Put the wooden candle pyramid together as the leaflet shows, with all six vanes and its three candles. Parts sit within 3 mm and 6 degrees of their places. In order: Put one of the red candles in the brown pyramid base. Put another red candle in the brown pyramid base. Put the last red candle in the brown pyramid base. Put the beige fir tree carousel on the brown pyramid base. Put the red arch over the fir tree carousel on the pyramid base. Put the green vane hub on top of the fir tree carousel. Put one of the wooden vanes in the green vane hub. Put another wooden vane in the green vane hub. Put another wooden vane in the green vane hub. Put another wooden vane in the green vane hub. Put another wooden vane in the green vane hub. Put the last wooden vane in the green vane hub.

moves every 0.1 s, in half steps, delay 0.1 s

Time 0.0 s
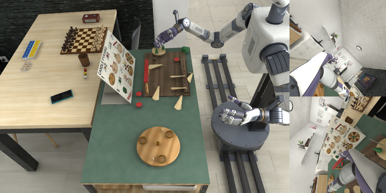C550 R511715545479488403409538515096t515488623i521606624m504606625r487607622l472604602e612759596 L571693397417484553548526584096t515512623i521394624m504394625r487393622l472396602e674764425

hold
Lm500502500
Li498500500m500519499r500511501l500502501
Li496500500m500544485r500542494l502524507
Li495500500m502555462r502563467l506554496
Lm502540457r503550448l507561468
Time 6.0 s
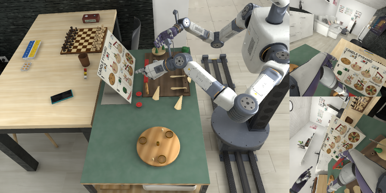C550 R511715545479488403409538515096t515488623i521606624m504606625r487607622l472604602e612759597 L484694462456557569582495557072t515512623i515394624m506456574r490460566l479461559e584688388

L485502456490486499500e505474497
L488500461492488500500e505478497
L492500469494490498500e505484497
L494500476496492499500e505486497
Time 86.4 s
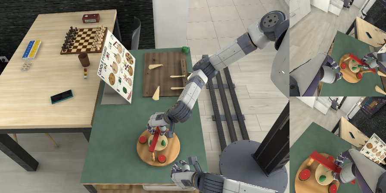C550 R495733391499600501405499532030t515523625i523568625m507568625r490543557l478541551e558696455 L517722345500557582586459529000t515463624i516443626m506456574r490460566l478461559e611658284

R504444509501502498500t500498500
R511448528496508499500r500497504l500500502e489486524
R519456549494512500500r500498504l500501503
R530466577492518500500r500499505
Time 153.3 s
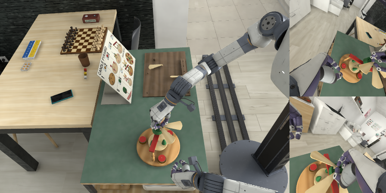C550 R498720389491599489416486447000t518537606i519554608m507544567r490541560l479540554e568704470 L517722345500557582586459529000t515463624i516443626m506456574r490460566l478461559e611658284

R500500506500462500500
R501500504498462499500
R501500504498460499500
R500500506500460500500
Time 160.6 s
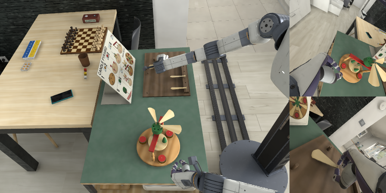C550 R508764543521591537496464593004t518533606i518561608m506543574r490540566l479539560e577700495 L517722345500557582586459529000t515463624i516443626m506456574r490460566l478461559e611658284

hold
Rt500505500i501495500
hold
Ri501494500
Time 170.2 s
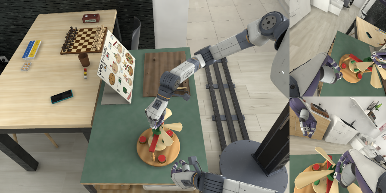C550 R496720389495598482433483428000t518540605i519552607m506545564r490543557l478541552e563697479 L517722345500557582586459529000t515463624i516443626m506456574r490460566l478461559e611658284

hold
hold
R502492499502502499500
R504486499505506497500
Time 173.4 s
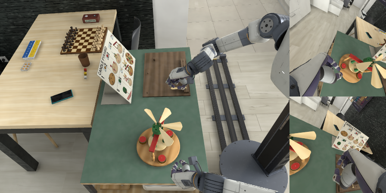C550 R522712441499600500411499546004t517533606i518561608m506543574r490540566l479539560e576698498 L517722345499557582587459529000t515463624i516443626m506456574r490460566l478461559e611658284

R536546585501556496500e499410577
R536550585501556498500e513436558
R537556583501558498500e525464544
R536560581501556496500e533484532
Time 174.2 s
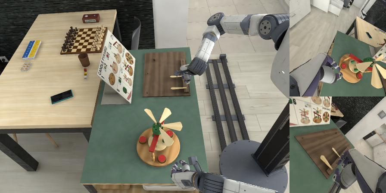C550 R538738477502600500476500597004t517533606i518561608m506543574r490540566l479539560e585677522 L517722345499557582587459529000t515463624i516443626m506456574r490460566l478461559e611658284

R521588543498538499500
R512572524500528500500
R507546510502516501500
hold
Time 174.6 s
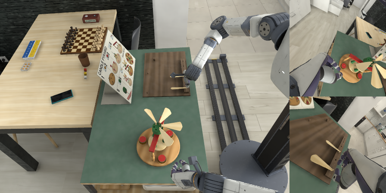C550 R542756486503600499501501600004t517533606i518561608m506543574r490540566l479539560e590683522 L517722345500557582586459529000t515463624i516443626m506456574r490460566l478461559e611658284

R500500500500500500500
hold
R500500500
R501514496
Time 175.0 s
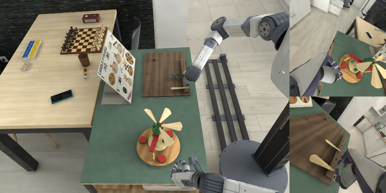C550 R543756486502600499502501600004t517533606i518561608m506543574r490540566l479539560e591684521 L517722345500557582587459529000t515463624i516443626m506456574r490460566l478461559e611658284

R502530494501500498500
R501534496
R501528498
R502518501
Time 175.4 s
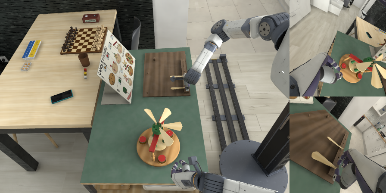C550 R543762485503600499502501600004t517533606i518561608m506543574r490540566l479539560e591687519 L517722345500557582586459529000t515463624i516443626m506456574r490460566l478461559e611658284

R500506500
hold
hold
R500500500
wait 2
R501500498
hold
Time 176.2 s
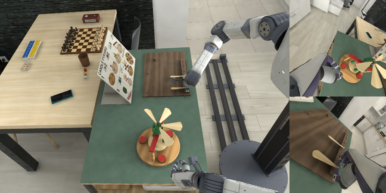C550 R543763485503600499502500600004t517533606i518561608m506543574r490540566l479539560e591688518 L517722345500557582586459529000t515463624i516443626m506456574r490460566l478461559e611658284

hold
hold
Rt500505500i500495500
hold
Ri501495500
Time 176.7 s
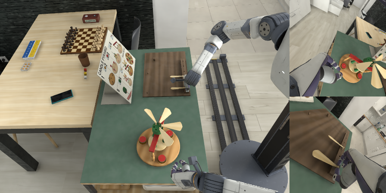C550 R543763485503600499502500600000t517536607i518558608m506543574r490540566l479539560e591688518 L517722345500557582586459529000t515463624i516443626m506456574r490460566l478461559e611658284

Rt500497500i501495500
Ri500499499
Rt500500498i500498498m500500499r500500499l500500499
Rt500503498i500497498m500500497r500500497l500500497
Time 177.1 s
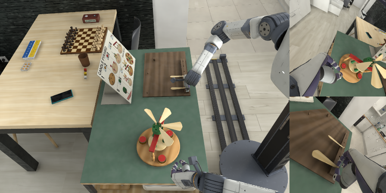C550 R543763485503600499502500600000t517534607i519555608m506543574r490540566l479539560e591688518 L517722345500557582587459529000t515463624i516443626m506456574r490460566l478461559e611658284

Rt501504498l501500497
Rt500503499m500500497r500500497
Rm500500497r500500497l501500498
Rm500500497l500500498
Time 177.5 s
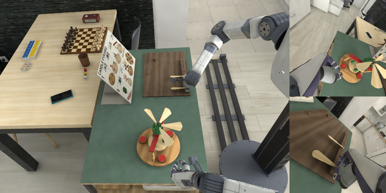C550 R543763485503600499502500600000t517536605i519554607m507543571r490540563l479539557e591688518 L517722345500557582586459529000t515463624i516443626m506456574r490460566l478461559e611658284

Ri501497499m500500497r500501497l500500498
Rm500500497l500501498
Rm500501498
Ri500496498m500501498r499501499
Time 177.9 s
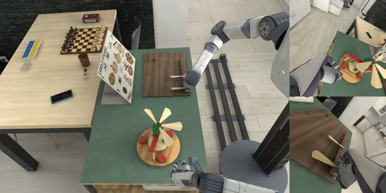C550 R543763485503600499502500600000t517536605i519554608m507543567r490541559l479540554e591688518 L517722345500557582587459529000t515463624i516443626m506456574r490460566l478461559e611658284

R498494499r499501499l500501499
R498476499e492484508
R499456498m500500499r500501499
R497438497500496500500r500501499
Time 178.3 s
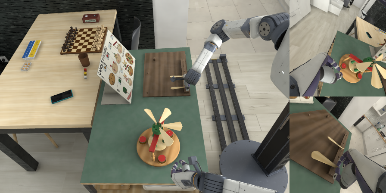C550 R543760485503600499502500600000t517536606i519554608m507544565r490542558l478541553e591687519 L517722345500557582586459529000t515463624i516443626m506456574r490460566l478461559e611658284

R493424490500490500500t501503499i501496498
R485404479502484501500
R480402467501482502500e467462505
R478418461499482502500e449448498
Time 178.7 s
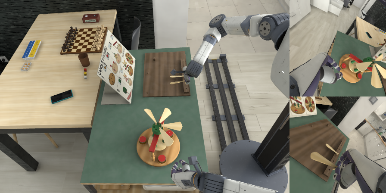C550 R540742481502600500493500600000t517536606i519553608m507544565r490542558l478541553e588680522 L517722345500557582587459529000t515463624i516443626m506456574r490460566l478461559e611658284

R478434459500482500500e440440493
R476442458502482501500e437440487
R476448454502484501500e438444478
R473452449500482500500e441450473
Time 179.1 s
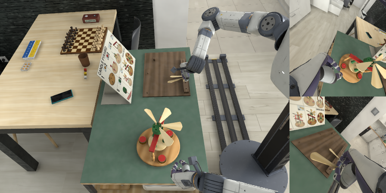C550 R536727472501600501480499598000t517536606i519553608m507544565r490542558l478541553e576668521 L517722345500557582586459529000t515463624i516443626m506456574r490460566l478461559e611658284

R470452444499480502500e445456468
R464450430499478502500e438456456
R456448413501472502500e430458439
R449452401501468502500e433472429
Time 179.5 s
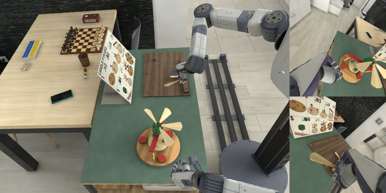C550 R529717458499600502465498594000t518537606i519553608m507544565r490542558l478541553e563658513 L517722345500557582587459529000t515463624i516443626m506456574r490460566l478461559e611658284

R448458396499468504500e438466424
R447464392499468504500e438444416
R449470394499468504500e444428410
R449478394499470504500e455440410
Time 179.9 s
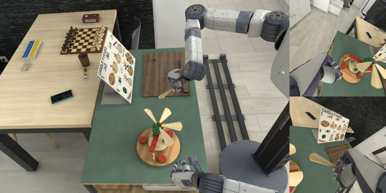C550 R517708435497600502443497582000t518537606i519553608m507544565r490542558l478541553e549649496 L517722345500557582586459529000t515463624i516443626m506456574r490460566l478461559e611658284

R447484394499470504500e464468413
R447490392499470504500e472490415
R447498394499472504500e478498417
R447508392499474504500
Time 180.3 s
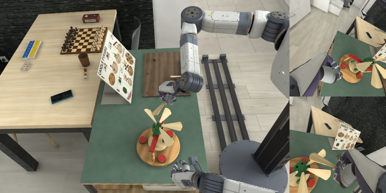C550 R506705412494600501426495567000t518537606i519553608m507544565r490542558l478541553e540641477 L517722345500557582586459529000t515463624i516443626m506456574r490460566l478461559e611658283

R450520397497478503500
R459530416498482501500
R473540442499486502500
R484544468
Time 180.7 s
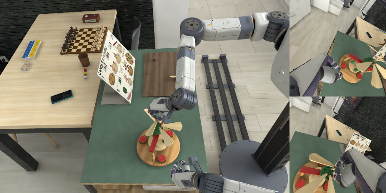C550 R496710391493600500417495555000t518537606i519553608m507544565r490542558l478541553e538643458 L517722345500557582586459529000t515463624i516443626m506456574r490460566l478461559e611658284

R495542488498496501500
R499526498
R499510502
Rt501503500i501496497
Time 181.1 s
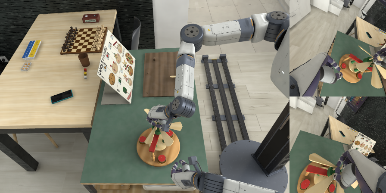C550 R494717388493600499415494553000t518537606i519553608m507544565r490542558l478541553e538648454 L517722345500557582586459529000t515463624i516443626m506456574r490460566l478461559e611658284

hold
hold
R502502501499506504500
R504504501495512509500
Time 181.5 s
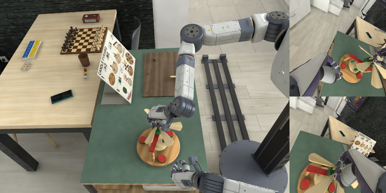C550 R494717389492600499416494553000t518536606i520553608m507544565r490542558l478541553e538648454 L517722345500557582586459529000t515463624i516443626m506456574r490460566l478461559e611658284

R504504501495512511500
R504504501495512509500
R504504501496510505500
R502502501499504502500
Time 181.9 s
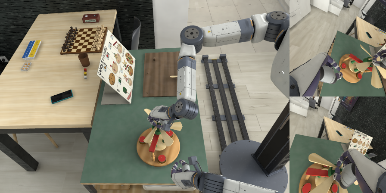C550 R495717389485599496421490561000t518536606i520553608m507544565r490542558l478541553e538650453 L517722345500557582586459529000t515463624i516443626m506456574r490460566l478461559e611658284

hold
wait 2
R499498502
hold
hold
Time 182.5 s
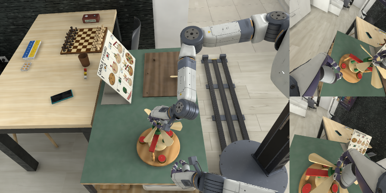C550 R495717389484599496422490562000t518536606i520553608m507544565r490542558l478541553e538650453 L517722345500557582586459529000t515463624i516443626m506456574r490460566l478461559e611658284

hold
R500504500
R500506500
hold
hold
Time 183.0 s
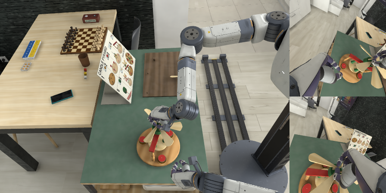C550 R495718389485599496422490562000t518536606i520553608m507544565r490542558l478541553e538650453 L517722345500557582586459529000t515463624i516443626m506456574r490460566l478461559e611658284

hold
hold
R500506500500496500500
R500510500500490500500
R500508500500476500500
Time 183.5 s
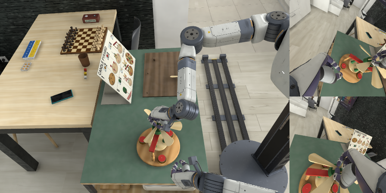C550 R495719389485599496421490561000t518536606i520553608m507544565r490542558l478541553e538651454 L517722345500557582586459529000t515463624i516443626m506456574r490460566l478461559e611658284

R502504501500466500500
R502500501500466500500
R502500501500470500500
R502500501500470500500
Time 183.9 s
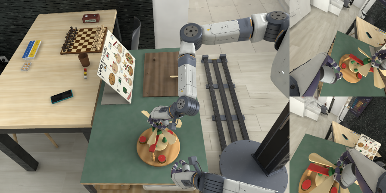C550 R495720389486599493410490543000t518536606i520553608m507544565r490542558l478541553e538650460 L517722345500557582587459529000t515463624i516443626m506456574r490460566l478461559e611658284

R502500501498470499500e502490530
R501500502498468499500
R501500502500468500500
R501500502500468500500
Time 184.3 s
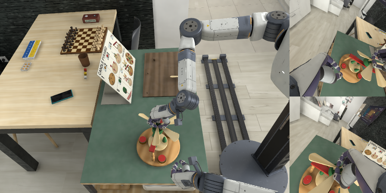C550 R496720389488599490403490521000t518536606i520553608m507544565r490542558l478541553e539648467 L517722345500557582586459529000t515463624i516443626m506456574r490460566l478461559e611658284

R502500501500470500500
R501500502500472500500
R501500502498472499500e505490526
R501500502498470499500
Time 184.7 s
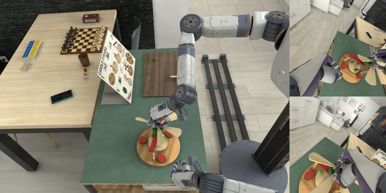C550 R496720389490599488401490498000t518536606i520553608m507544565r490542558l478541553e540647473 L517722345500557582586459529000t515463624i516443626m506456574r490460566l478461559e611658284

R501500502500470500500
R501498502500468500500
R499500502500468500500
R499500502498468499500e505490518
